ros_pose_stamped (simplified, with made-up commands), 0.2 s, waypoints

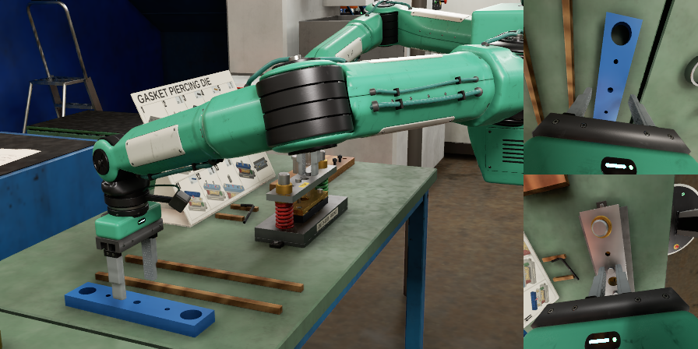R 513 -28 118, 0 0 -100, -100 0 0, 19. L 599 506 57, 0 -1 -100, 4 100 -1, 70. Base. Camera -46 1349 513, 42 -87 -26, -90 -43 -3
right_pose: {position: {x: 0.5128, y: -0.0279, z: 0.1181}, orientation: {x: -0.708, y: 0.707, z: 0.000, w: 0.000}}
right_gripper: {position: 0.0186}
left_pose: {position: {x: 0.5987, y: 0.5058, z: 0.0571}, orientation: {x: -0.022, y: -1.000, z: 0.007, w: 0.002}}
left_gripper: {position: 0.0699}
base: {forward: 0.0000, left: 0.0000, turn_left: 0.000}

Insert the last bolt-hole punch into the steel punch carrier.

right_pose: {position: {x: 0.5128, y: -0.0278, z: 0.1182}, orientation: {x: -0.708, y: 0.707, z: 0.000, w: 0.000}}
right_gripper: {position: 0.0224}
left_pose: {position: {x: 0.5987, y: 0.5060, z: 0.0569}, orientation: {x: -0.022, y: -1.000, z: 0.007, w: 0.002}}
